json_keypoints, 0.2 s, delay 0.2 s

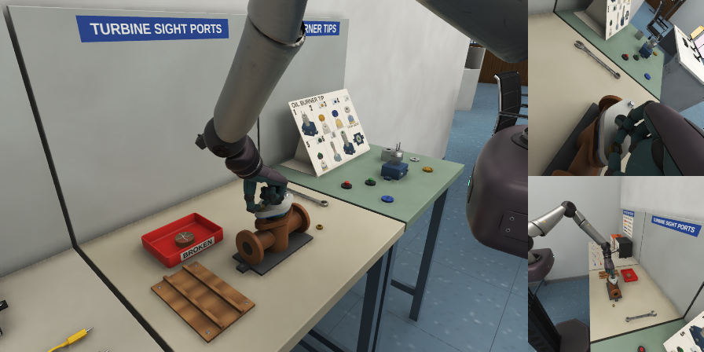R 543 39 132, 1 0 -100, -4 -100 0, 5, tips 17 32 107, 18 60 108, 7 45 63, -10 42 56, -22 41 51. Base. Camera 121 543 505, 58 -71 -40, -78 -63 -1
{"arm": {"points": [541.5, 38.8, 251.8, 543.5, 51.3, 131.8, 542.6, 26.4, 131.8], "thumb": [16.6, 32.4, 106.8], "index": [18.2, 59.7, 108.4], "middle": [6.5, 44.9, 62.8], "ring": [-10.0, 42.2, 56.0], "little": [-21.8, 41.3, 51.0]}, "base": [0.0, 0.0, 0.000]}

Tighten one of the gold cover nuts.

{"arm": {"points": [543.7, 41.4, 250.9, 551.0, 47.7, 130.9, 535.7, 34.8, 130.9], "thumb": [20.7, 54.5, 93.8], "index": [23.2, 38.2, 93.8], "middle": [6.5, 44.9, 62.7], "ring": [-10.1, 42.4, 55.8], "little": [-21.4, 41.3, 50.8]}}
